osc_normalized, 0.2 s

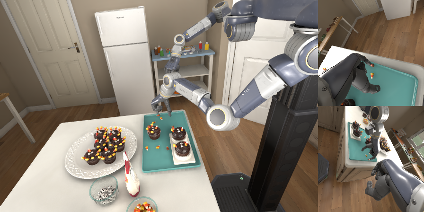R 389 -349 148, 0 0 -100, 58 82 0, 9, tips 18 30 107, 18 64 108, 6 43 74, -10 41 66, -22 39 60. L 483 -163 39, -10 9 -99, -76 64 13, 49, tips 15 -3 125, 15 -90 125, 7 -44 74, -10 -40 66, -22 -39 59. Base. Camera 495 651 575, 1 -86 -52, -99 5 -10

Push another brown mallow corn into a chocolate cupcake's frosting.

[0.000, 0.000, 0.000, 0.000, 0.000, 0.000, 0.81, 0.000, 0.000, 0.000, 0.000, 0.000, 0.000, 0.000, 0.000, 0.000, 0.000, 0.000, 0.000, 0.000, 0.000, 0.000, -0.013, 0.005, -0.042, 0.000, 0.000, 0.000, -0.01, 0.000, 0.000, 0.000, 0.000, 0.000, 0.000, 0.000, 0.000, 0.000, 0.000, 0.000, 0.000, 0.000, 0.000, 0.000, 0.000, 0.000, 0.000]
